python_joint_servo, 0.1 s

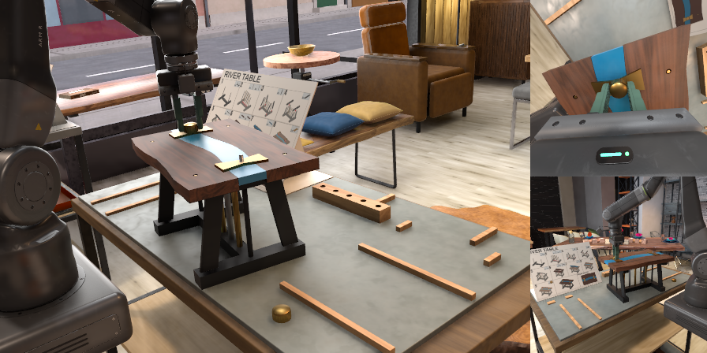R joints -30 26 92 0 62 142, 472 166 244, 0 0 -100, 93 -37 0, 29. Torso joints 492. Base. Camera -71 -845 532, 55 76 -35, 79 -61 -8
arm.servo_j([-0.529, 0.454, 1.605, -0.001, 1.081, 2.484])
arm.gripper.move(0.029)
torso.move(0.492)
base.move(0.000, 0.000, 0.000)

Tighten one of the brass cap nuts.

arm.servo_j([-0.529, 0.454, 1.603, -0.001, 1.084, 2.484])
arm.gripper.move(0.040)
